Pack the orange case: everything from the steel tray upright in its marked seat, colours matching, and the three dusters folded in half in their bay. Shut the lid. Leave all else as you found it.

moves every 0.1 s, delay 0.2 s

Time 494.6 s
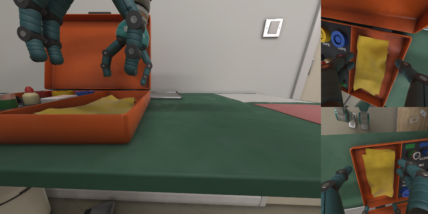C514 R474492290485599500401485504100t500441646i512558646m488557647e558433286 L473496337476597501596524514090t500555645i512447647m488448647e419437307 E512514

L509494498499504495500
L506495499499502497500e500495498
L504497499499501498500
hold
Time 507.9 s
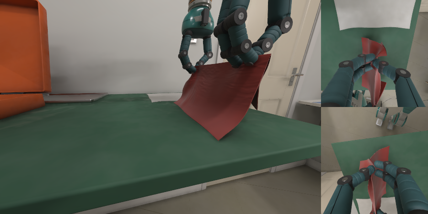C514 R531490294501600500401501485000t500493643i512507644m488507645e602436271 L525490338500600501599500515000t500504642i512493645m488492644e456439309 E512514

R488488501500503500500 L492488501500503500500
R490490501 L494490501
R492492500500502500500 L495492501500502500500
R494495500 L496495501
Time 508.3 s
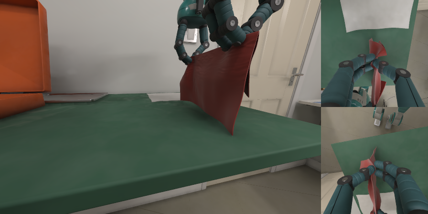C514 R526483294501600500401501489000t500493643i512507644m488507645e597432272 L521484338500600500599500511000t500504642i512493645m488492644e454436309 E512514

R496497501 L497497501
R498498500 L499498501
hold
hold
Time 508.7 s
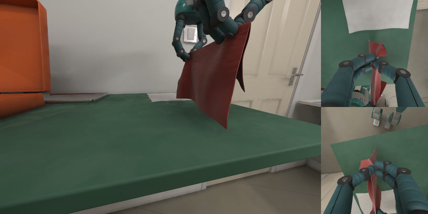C514 R524481294501600500400501490000t500493643i512507644m488507645e595431273 L520482338500600500600500510000t500504642i512493645m488492644e453435308 E512514

hold
hold
hold
R500500500
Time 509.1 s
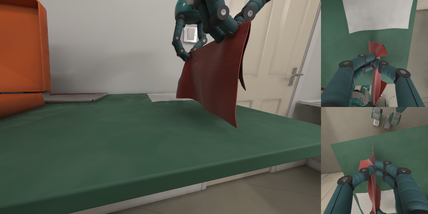C514 R524481294501600500400501490000t500493643i512507644m488507645e595431273 L520481338500600500600500510000t500504642i512493645m488492644e453435308 E512514

hold
hold
hold
hold
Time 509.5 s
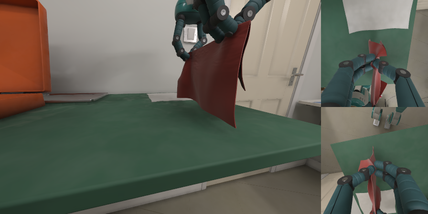C514 R524481294501600500400501490000t500493643i512507644m488507645e595431273 L520481338500600500600500510000t500504642i512493645m488492644e453435308 E512514

hold
hold
hold
hold
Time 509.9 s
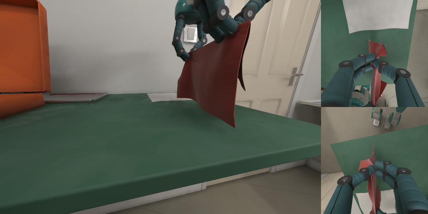C514 R524481294501600500400501490000t500493643i512507644m488507645e594431273 L520481338500600500600500510000t500504642i512493645m488492644e453435308 E512514

hold
hold
hold
B499502502
B498506506
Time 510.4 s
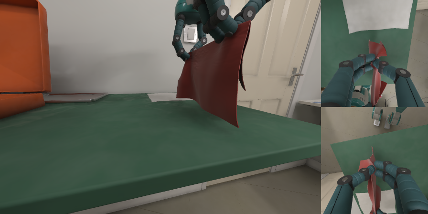C514 R524481294501600500400501490000t500493643i512507644m488507645e594431273 L520481338500600500600500510000t500504642i512493645m488492644e453435308 E512514

B496512511
B493519517
B491525523
B489529528
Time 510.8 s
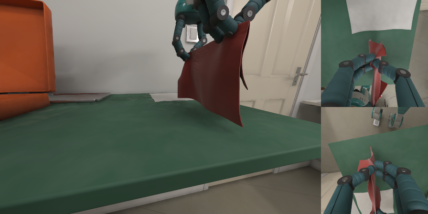C514 R524481294500600500400500490000t500493643i512507644m488507645e594431273 L520481338500600500600500510000t500504642i512493645m488492644e452435308 E512514

B488531531
B487533533
B487534533
B487534533
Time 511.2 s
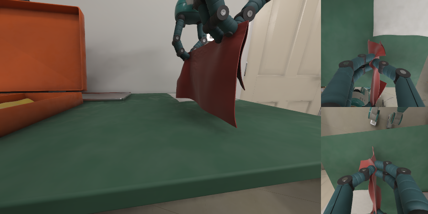C514 R524481294501600500400501490000t500493643i512507644m488507645e594431273 L520481338500600500600500510000t500504642i512493645m488492644e453435308 E512514

L499500500 B487532531
B489529528
Lm500514494 B491525524
B493520520
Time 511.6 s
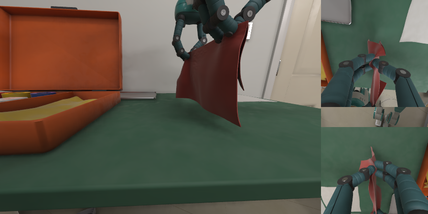C514 R524481294501600500400501490000t500493643i512507644m488507645e595431273 L520481338501600500600499510000t500504642i512493645m488492644e453435308 E512514

Lt500482489 B494514514
B497508508
hold
hold
